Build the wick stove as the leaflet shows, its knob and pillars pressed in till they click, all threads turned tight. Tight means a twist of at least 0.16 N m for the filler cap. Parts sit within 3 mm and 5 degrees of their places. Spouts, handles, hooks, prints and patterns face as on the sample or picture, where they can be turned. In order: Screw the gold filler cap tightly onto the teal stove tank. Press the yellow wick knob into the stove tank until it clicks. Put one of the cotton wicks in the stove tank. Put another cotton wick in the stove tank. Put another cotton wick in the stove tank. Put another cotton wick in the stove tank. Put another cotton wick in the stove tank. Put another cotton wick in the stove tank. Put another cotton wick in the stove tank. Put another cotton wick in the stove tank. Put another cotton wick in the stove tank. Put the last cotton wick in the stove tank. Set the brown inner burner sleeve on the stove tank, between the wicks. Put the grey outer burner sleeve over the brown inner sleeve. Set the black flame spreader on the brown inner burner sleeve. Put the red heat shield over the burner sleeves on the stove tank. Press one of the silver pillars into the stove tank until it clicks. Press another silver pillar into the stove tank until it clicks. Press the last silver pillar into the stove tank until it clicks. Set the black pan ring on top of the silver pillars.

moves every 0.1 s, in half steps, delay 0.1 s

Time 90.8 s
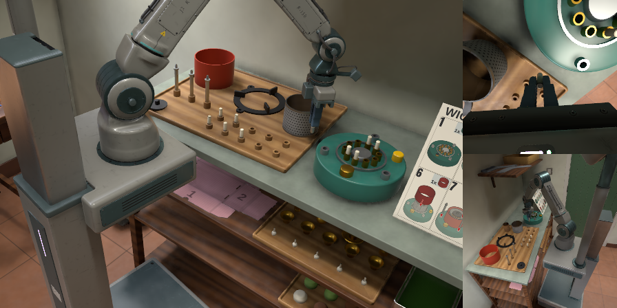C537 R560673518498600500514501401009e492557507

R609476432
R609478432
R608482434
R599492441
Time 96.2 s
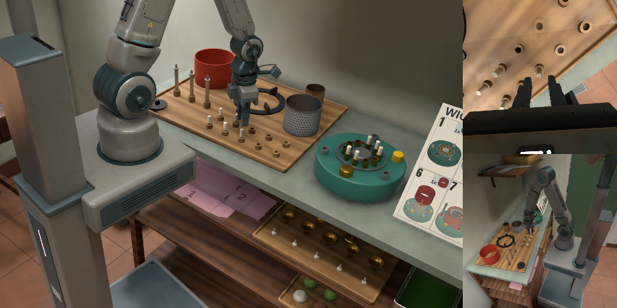C537 R508682532500600500527500404026e470546511

hold
hold
R500508500
R502518501501498503500
R502532501
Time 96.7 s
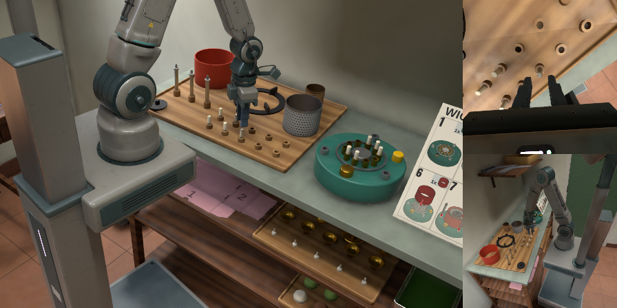C537 R508683532500600500527500404026e471546511

R502540501499500502500
R500536500499500502500
R499526502
R500512500
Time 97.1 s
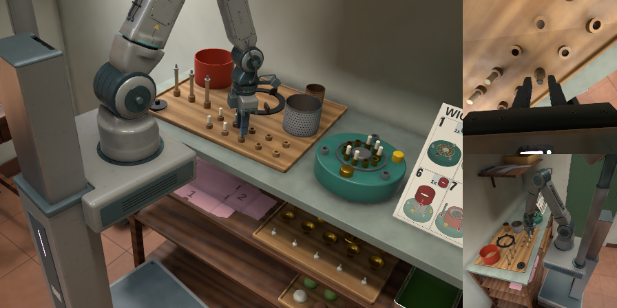C537 R508690532498600499528500404026e477550515

hold
hold
R501500498500500500481
hold
